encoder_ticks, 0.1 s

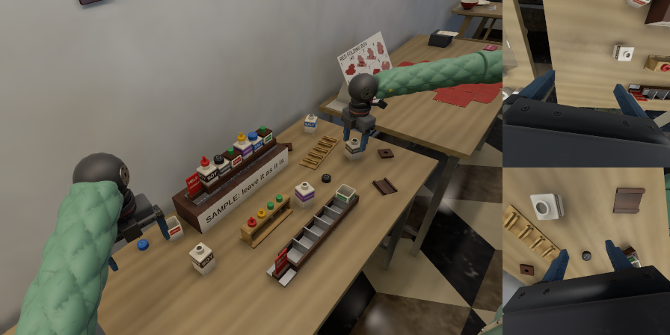R joints 102 53 -102 110 -84 85 -26, 738 -265 146, 0 1 -100, -99 14 0, 69. L joints 113 71 -101 104 99 -98 32, 711 511 266, 0 0 -100, 0 -100 0, 110. Torso joints 533. Camera 217 521 807, 64 -42 -64, -60 -79 -9
3209,2657,890,3296,1093,3017,1747,69,3331,2858,897,3228,3178,932,2417,110,533

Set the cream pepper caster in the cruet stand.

3208,2676,877,3239,1085,3014,1742,69,3330,2859,897,3228,3177,933,2417,110,534
